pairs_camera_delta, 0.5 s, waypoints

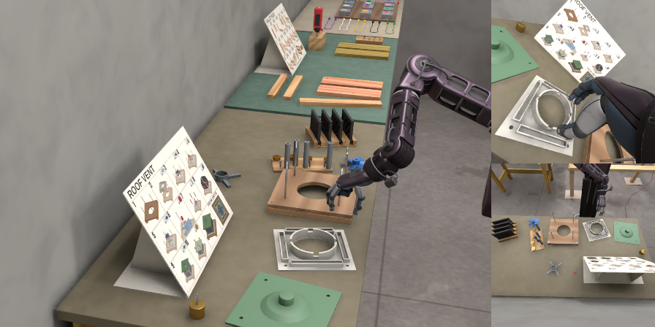R 253 115 1663, -14 89 44, -97 -20 11, 47, tips 13 9 105, 20 69 105, 5 69 105, -8 33 56, -18 33 50. Base. Camera 951, 2 -90 -43

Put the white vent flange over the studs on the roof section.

position x=+1 y=+108 z=+50 rotation rx=+1.0 ry=-3.5 rz=+6.4 thumb thumb_x=+0 thumb_y=+0 thumb_z=+0 index index_x=+0 index_y=+0 index_z=+0 middle middle_x=+0 middle_y=-1 middle_z=+0 ring ring_x=+0 ring_y=+0 ring_z=-1 little little_x=+0 little_y=+0 little_z=+1 | base forward=+0 left=+0 turn_left=+0.0
